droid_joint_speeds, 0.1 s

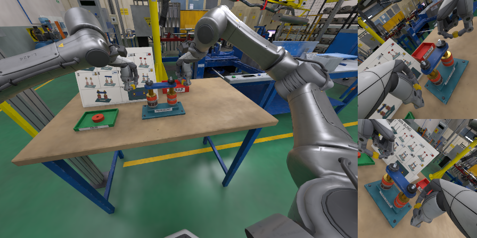R joints 80 66 -42 96 -102 87 -147, 633 -208 155, 1 0 -100, 97 23 1, 3, tips 18 37 122, 19 65 124, 7 48 68, -11 46 60. L joints 91 46 -58 107 75 -80 51, 661 14 152, 1 0 -100, -87 50 -1, 4, tips 17 -37 122, 18 -65 124, 7 -49 68, -11 -47 60. Torso joints 511. Base. Camera 138 -27 372, 74 -24 -63, -30 -95 0

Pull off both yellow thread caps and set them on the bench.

[-0.48, 0.38, 0.01, 0.57, -0.19, -0.21, 0.56, 1.00, 0.000, 0.000, 0.000, 0.000, 0.000, 0.000, 0.000, 0.000, 0.000, 0.000, 0.000, 0.000, -0.37, 0.30, -0.15, 0.49, -0.40, 0.02, 0.53, 1.00, 0.000, 0.000, 0.000, 0.000, -0.012, 0.003, 0.000, 0.000, 0.000, 0.000, 0.000, 0.000, 0.007, 0.000, 0.000, 0.00]
